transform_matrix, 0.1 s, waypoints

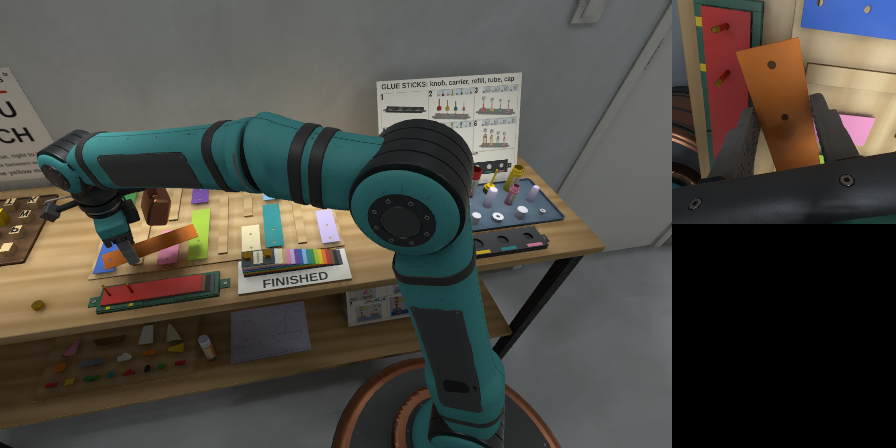R 500 610 864, 1 0 -100, 96 27 1, 44. Camera -89 344 1448, 67 -21 -71, -27 -96 2
matrix: -0.271 0.962 0.009 0.500 0.962 0.271 -0.003 0.610 -0.005 0.008 -1.000 0.864; gripper: 0.044

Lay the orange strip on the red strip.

matrix: 0.071 0.997 0.005 0.443 0.997 -0.071 0.001 0.627 0.001 0.005 -1.000 0.851; gripper: 0.039
